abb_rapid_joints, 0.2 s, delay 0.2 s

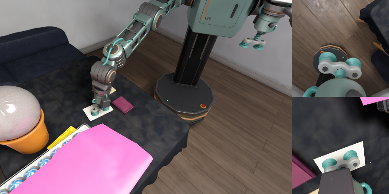R joints 89 20 -6 22 -3 -55 -62, 735 -516 0, 17 -14 -98, 69 -69 22, 0. L joints 142 -14 30 69 26 -69 8, 585 -4 303, 0 0 -100, 0 -100 0, 40. Torso joints 539. Camera 1123 -316 544, -69 -3 -73, -13 99 9
T_ROB_R: MoveAbsJ [89.5,20.4,-5.6,21.9,-3.3,-55.4,-62.0], vmax, fine, tool0;
T_ROB_R: g_MoveTo 0.0;
T_ROB_L: MoveAbsJ [141.9,-13.7,30.5,69.3,25.8,-69.5,7.8], vmax, fine, tool0;
T_ROB_L: g_MoveTo 40.0;
Set_torso [539.1];

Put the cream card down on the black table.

T_ROB_R: MoveAbsJ [89.3,20.4,-5.7,21.7,-3.3,-55.6,-62.0], vmax, fine, tool0;
T_ROB_R: g_MoveTo 40.0;
